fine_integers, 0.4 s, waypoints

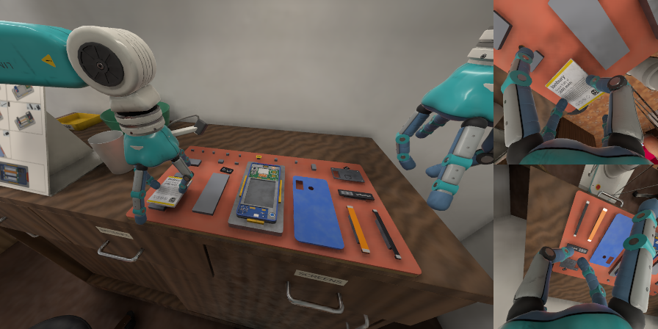R 401 -187 147, 1 1 -100, 40 92 1, 12, tips 0 -13 123, 96 0 109, 0 12 123, -96 0 109. L 359 226 56, 0 0 -100, 2 -100 0, 44, tips 0 29 123, 78 0 120, 0 -28 123, -78 0 120. Base. Camera 161 19 291, 78 18 -60, 22 -98 0
40118,-18729,14681,6407,30683,193,1192,0,-1298,12326,9558,0,10919,0,1233,12315,-9590,0,10863,35943,22620,5618,31395,263,18,4351,0,2884,12256,7771,0,12046,0,-2807,12266,-7804,0,12028,0,0,0

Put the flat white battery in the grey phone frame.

40096,-18768,14585,6408,30687,198,1227,0,-1218,12267,9656,0,10865,0,1265,12329,-9618,0,10838,38143,12865,6618,31373,246,-102,2910,0,1702,11852,7521,0,12164,0,-1054,11591,-7655,0,12091,75,-5,9
